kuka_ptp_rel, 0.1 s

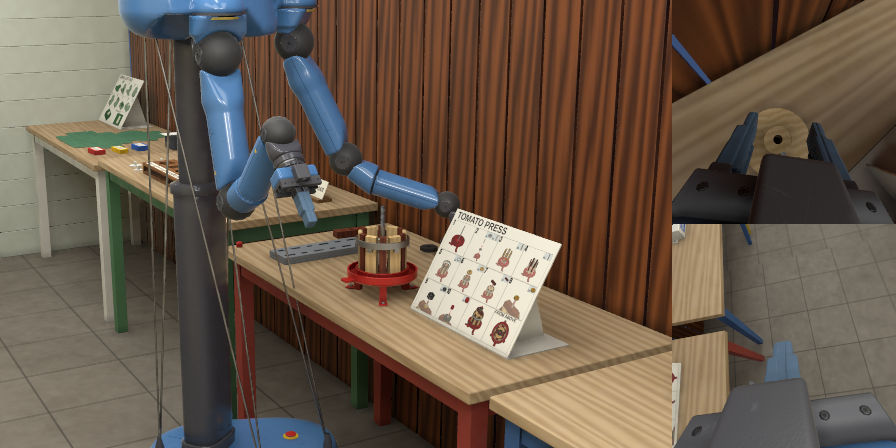R joints 38 8 128 1 -94 0, 460 -514 1143, 53 -41 -75, -61 -79 0, 0. L joints 10 18 56 5 -31 -7, 669 313 843, 68 8 -73, 12 -99 0, 60. Torso joints 795. Base. Camera 1344 -2433 1673, -38 89 -25, 92 39 0

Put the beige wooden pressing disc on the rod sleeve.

L: PTP_REL {A1 0.11, A2 0.18, A3 -0.80, A4 0.22, A5 0.60, A6 -0.30}
